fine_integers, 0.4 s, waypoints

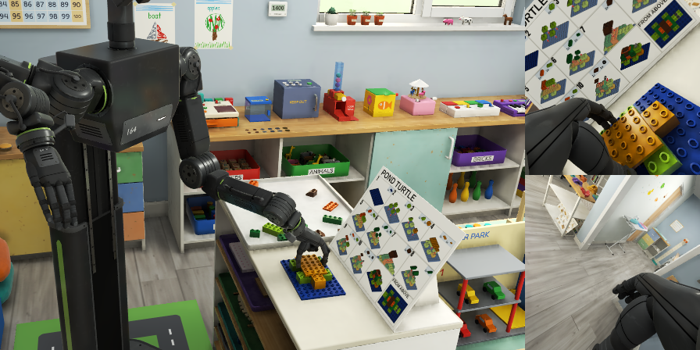R 277 -442 421, -1 0 -100, 92 -39 -1, 81, tips 13 -10 103, 18 89 104, 3 90 105, -11 90 102, -24 88 86. L 514 218 41, 2 2 -100, -72 -70 -2, 61, tips 13 -1 105, 20 -75 106, 5 -75 106, -8 -34 54, -18 -33 49. Base. Camera 1013 -1094 910, -42 82 -40, 88 47 5
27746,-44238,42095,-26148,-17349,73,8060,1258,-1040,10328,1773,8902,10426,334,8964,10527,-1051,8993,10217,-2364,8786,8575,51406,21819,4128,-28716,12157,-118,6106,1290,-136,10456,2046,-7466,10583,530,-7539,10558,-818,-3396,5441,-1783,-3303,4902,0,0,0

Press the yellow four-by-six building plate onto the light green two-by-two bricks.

27733,-44225,42108,-26152,-17352,77,8060,1252,-1034,10329,1776,8897,10428,330,8961,10529,-1056,8989,10218,-2368,8783,8577,51339,21883,4000,-28688,12185,-124,6594,1285,144,10445,2052,-7765,10574,531,-7801,10557,-822,-3401,5524,-1817,-3224,4992,-12,23,-8
